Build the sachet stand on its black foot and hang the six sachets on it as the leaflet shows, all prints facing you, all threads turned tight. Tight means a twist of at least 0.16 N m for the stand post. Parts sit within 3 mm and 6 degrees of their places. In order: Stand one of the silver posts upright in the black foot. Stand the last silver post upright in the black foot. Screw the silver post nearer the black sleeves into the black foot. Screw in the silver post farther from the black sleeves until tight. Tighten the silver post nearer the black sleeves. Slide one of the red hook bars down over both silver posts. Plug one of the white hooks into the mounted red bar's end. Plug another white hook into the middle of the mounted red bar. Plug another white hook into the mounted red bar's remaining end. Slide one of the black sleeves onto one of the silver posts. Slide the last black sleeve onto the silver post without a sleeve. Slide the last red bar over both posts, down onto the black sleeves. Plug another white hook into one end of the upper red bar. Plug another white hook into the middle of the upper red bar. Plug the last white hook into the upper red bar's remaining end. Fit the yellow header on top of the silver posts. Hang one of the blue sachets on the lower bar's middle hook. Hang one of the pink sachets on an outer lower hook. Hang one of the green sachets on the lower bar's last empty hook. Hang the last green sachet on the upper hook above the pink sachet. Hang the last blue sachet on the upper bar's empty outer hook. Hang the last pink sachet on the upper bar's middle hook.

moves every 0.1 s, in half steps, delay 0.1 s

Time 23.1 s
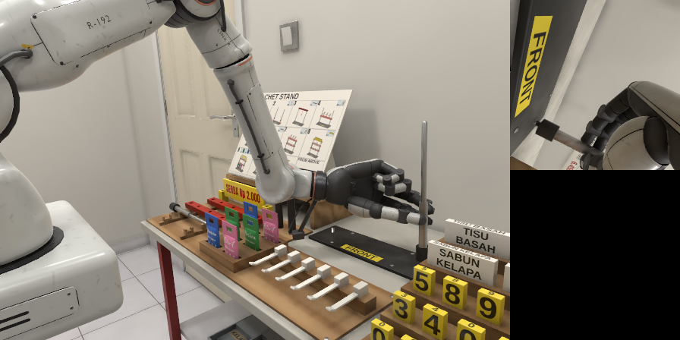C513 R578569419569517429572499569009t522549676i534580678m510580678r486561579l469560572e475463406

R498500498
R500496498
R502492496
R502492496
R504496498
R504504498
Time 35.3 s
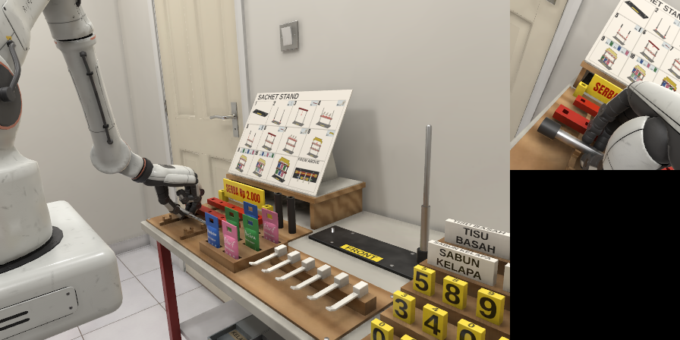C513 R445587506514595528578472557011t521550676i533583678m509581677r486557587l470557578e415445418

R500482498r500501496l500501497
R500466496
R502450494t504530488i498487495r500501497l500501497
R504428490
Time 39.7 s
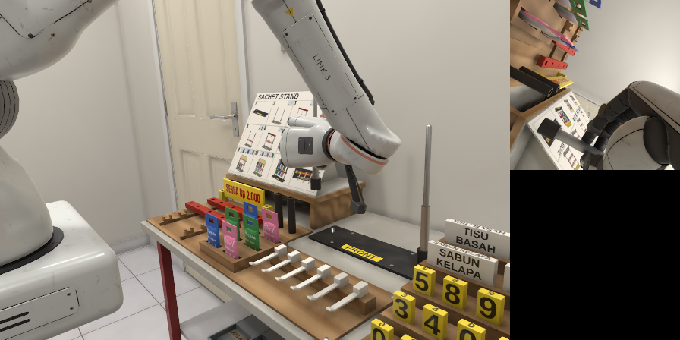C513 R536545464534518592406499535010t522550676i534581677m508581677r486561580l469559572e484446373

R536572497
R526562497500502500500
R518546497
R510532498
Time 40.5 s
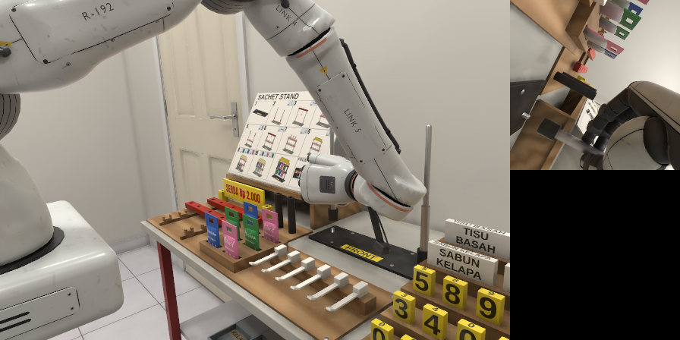C513 R544564463534517592406501534010t522550676i534581677m508581677r486561580l469559572e495465374

hold
R498504498
R498510500498500500500
R498516502
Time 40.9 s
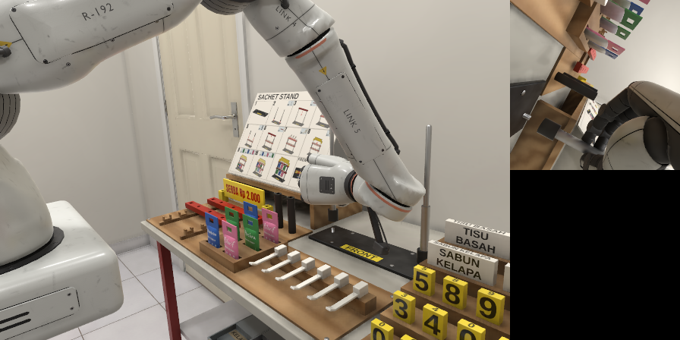C513 R544565463534518592406501535010t522550676i534581677m508581677r486561580l469559572e495465374

R498520502
R498520500498500498500
R498514500
R498508500
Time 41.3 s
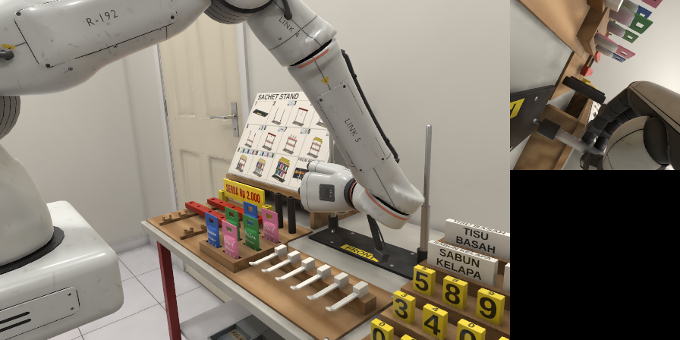C513 R544569463534519592406502534010t522550676i534581677m508581677r486561580l469559572e496468375

R498504498
hold
hold
hold
R500500498
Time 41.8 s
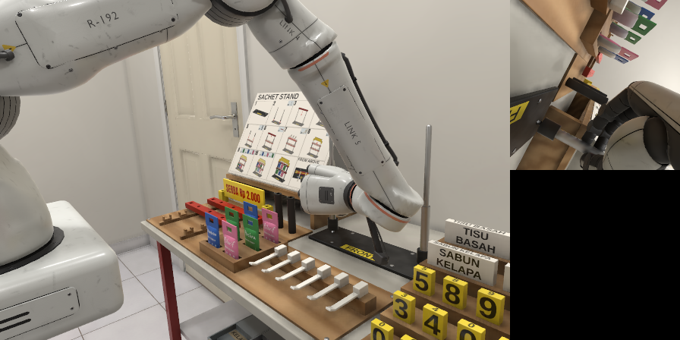C513 R544570463534519592406502535010t522550676i534581678m508581677r486561580l469559572e496469375

R498502500
R498504500500504500500
R496502500500510500500
R494500500500518500500t502529488m499485492
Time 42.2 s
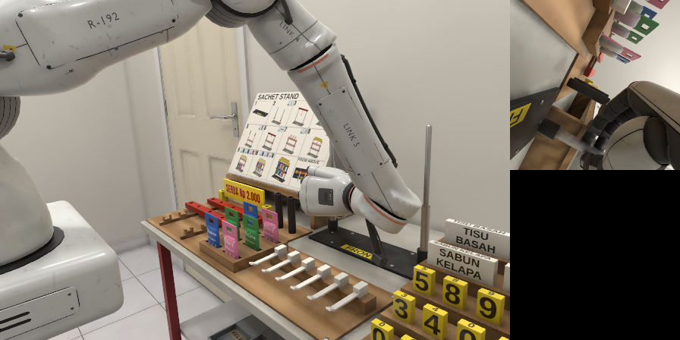C513 R544571464536519591407502536010t522551676i534582678m508581677r486561580l469559572e496469375

R494500502500524500500
R494500500500522500500
R496500500500514500500
R498500498500508500500
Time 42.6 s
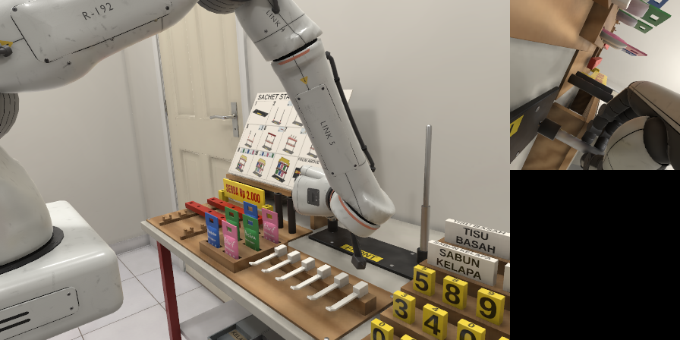C513 R544571464550519585414502550010t521551676i534582678m508581677r486561580l469559572e494464376

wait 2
Rt502522492i498490497m500489495
Rt501508498i499497499m500496498
Rt500499500i500501500m500501500
Rt500499500i500501500
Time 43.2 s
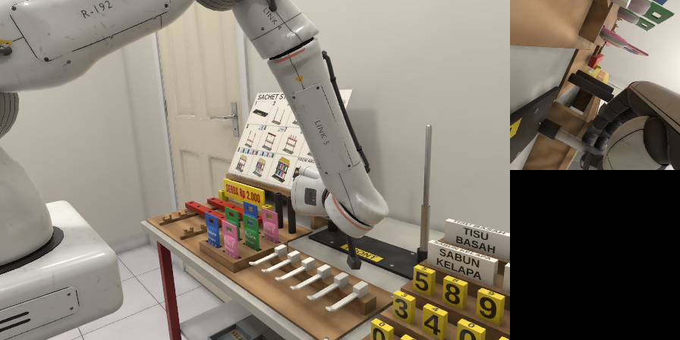C513 R544571464551519584415501552011t521550676i533583678m508582677r486561580l469559572e493463377

Rt500498500i500501500m500501500
Rt500498500i500502500m500502500
R498498498t500495500i500504500m500505500r500499502l500499502
Ri500505500m500506500r500500505
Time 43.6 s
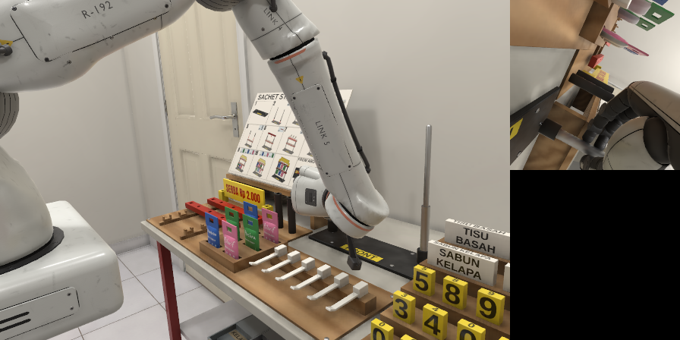C513 R544572464551519584415501552017t521547676i533585678m508585678r486561580l469559572e493463377

Rm500504500r500497508l501497507
Rt500499501r500498505l501499505
R498496498r500496506l502497505
R494486490r500498505l501498504
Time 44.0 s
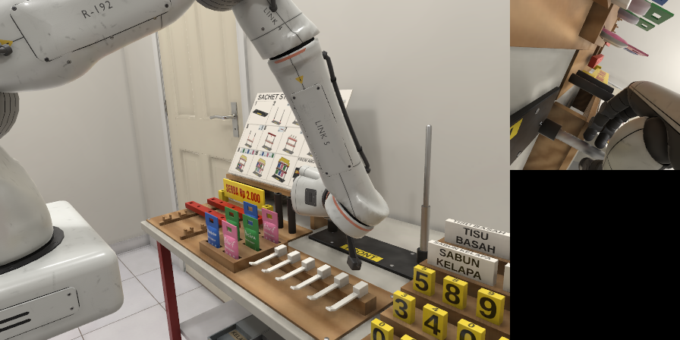C513 R544571464551519584415501552025t521543676i533590678m508590678r486558587l469557579e493463377

R487472480l501499504
R481446469m501500500r500500503
R479426465r500501502l500501502
R481418471498504498500l500501502
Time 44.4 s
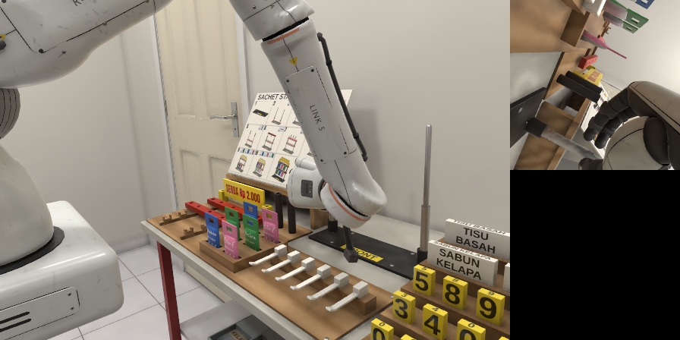C513 R541563459552519583415502552025t521543677i533590678m509590678r486556593l470555583e491457374

R485424483494508496500
R490442498486514493500
R496456508482520491500
R496472512478522489500
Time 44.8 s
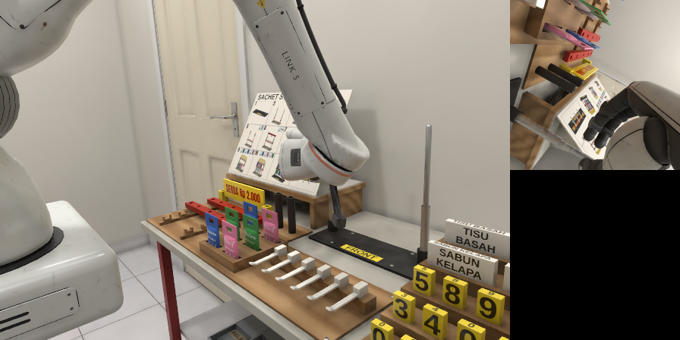C513 R539549456559523577420509559025t521543677i533590678m509590678r486557594l470556585e479440370

R498478510475524487500
R496480510473524487500
R496480508474524489500
R496480508472524491500
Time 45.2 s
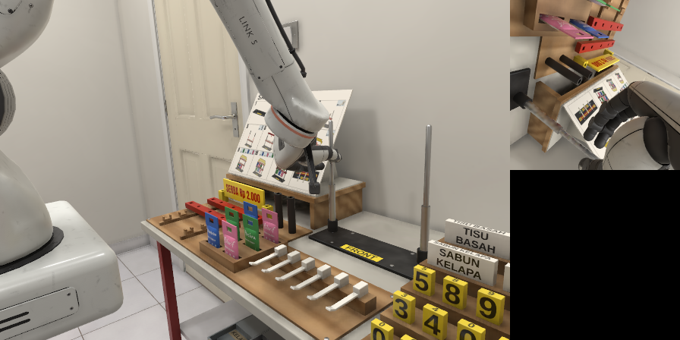C513 R540546458574529561433528569025t521543677i533590678m509590678r486557594l470556585e465429372

R498478508472526491500
R498478508472524491500
R496478508470524493500
R498476508470522495500
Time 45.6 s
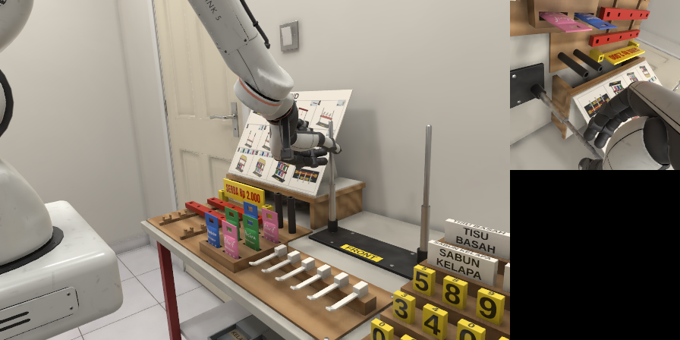C513 R541542458586533539449547571025t521543677i533590678m509590678r486557594l470556585e452422373

R498474510470520497500
R498478508476514501500
R496484504484510503500
R498490502488508502500
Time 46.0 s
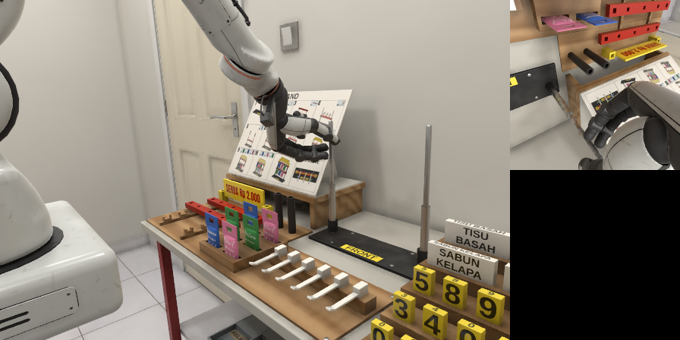C513 R541538459590538521458562566025t521543677i533590678m509590678r486557594l470556585e444419375

R502486504488508500500
R504486502488506500500
R502482502486506505500
R502476506478508513500m499498500
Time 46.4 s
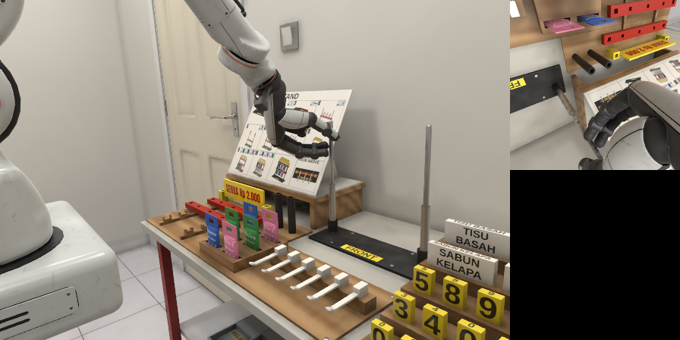C513 R541536460591540513461568562026t521543677i533590678m510592678r486557594l470556585e442419376

R504468508473508519500
R506466510473504521500m499497499
R508464510475502525500m500497499
R508464510477500529500
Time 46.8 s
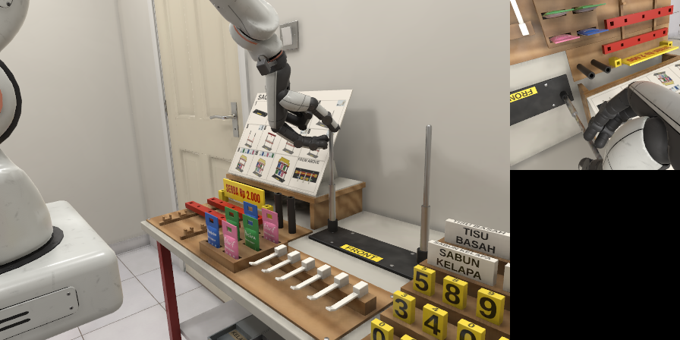C513 R541530461584554501453573550025t521543677i533590678m509590678r486557594l470556585e444421379

R510466508477498531500m501500500
R512468506479496533500m500501500
R512466506483494533500
R514468505485494533500
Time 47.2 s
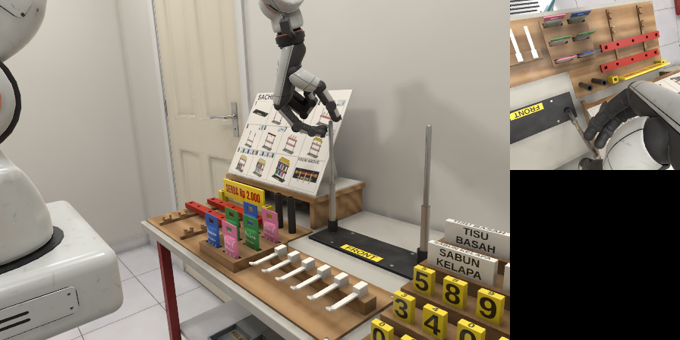C513 R542524462570572493435567536025t521543677i533590678m509589678r486557594l470556585e451427386

R514468505485492533500
R512472504487492531500
R510478502491494528500
R508488502493496524500
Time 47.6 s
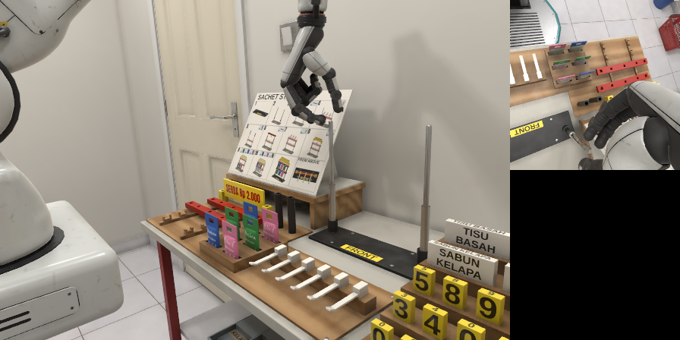C513 R543518464551585490418552526025t521543677i533590678m509589678r486557594l470556585e463439394

R510502502495496516500
R510510502496498508500
R508512502
R504506500500502500500
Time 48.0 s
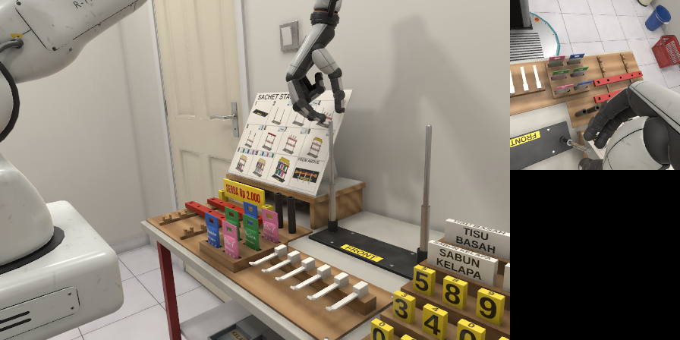C513 R544519465541590489412543522025t521543677i533590678m509589678r486557594l470556585e472452399

R500502498
R500498496500500500500
hold
hold
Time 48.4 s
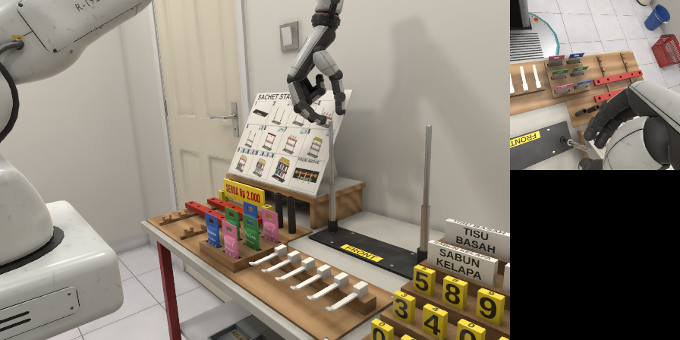C513 R545519465541590489412543523025t521543677i533590678m509589678r486557594l470556585e473453400

Rt500501500m500501500
Rt501507498i500497499m500498499r500500499l500500499
Rt500502500i500499500m500499500r499500500l501500500
Rt500503499i500499500
Rt501510498i499495499m500496499r500500498l500500498
Rt500499500i500499500m500500501r500500501l500499500
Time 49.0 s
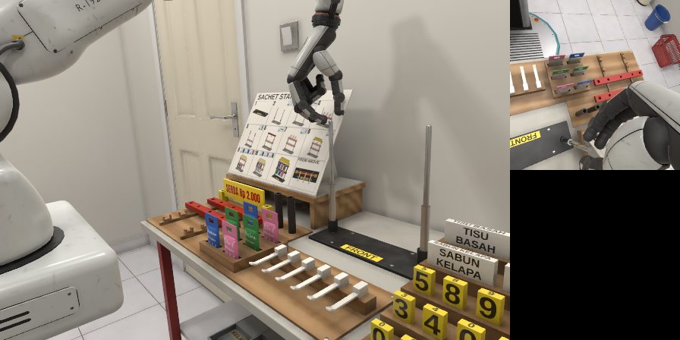C513 R545519465541590489412543523021t521547676i534588678m509589677r485557593l470556584e473454400

Rt500501500i500499500m500499500r501500500l500499500
Rt499494502i501501501m500500501r500500501l500500501
hold
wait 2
R498506498l501500500
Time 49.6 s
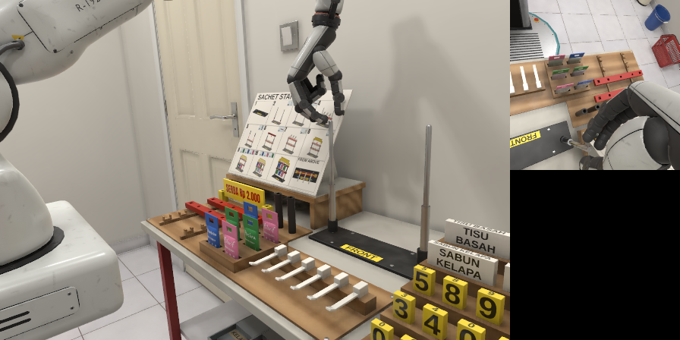C513 R545519465541590489412543523019t521546677i534586678m509587678r486557593l469555584e473454400

R500514498
R500526498
R500532496
R500530496
